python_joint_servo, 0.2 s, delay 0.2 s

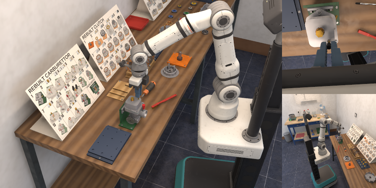R joints -15 8 115 0 57 31, 475 110 1033, 1 1 -100, -28 -96 -1, 8. Torso joints 464. Base. Camera 287 1340 2119, 11 -75 -66, -99 -14 0
arm.servo_j([-0.256, 0.143, 1.999, 0.006, 0.986, 0.538])
arm.gripper.move(0.008)
torso.move(0.464)
base.move(0.000, 0.000, 0.000)

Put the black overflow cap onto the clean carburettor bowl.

arm.servo_j([-0.256, 0.153, 2.011, 0.006, 0.964, 0.539])
arm.gripper.move(0.000)
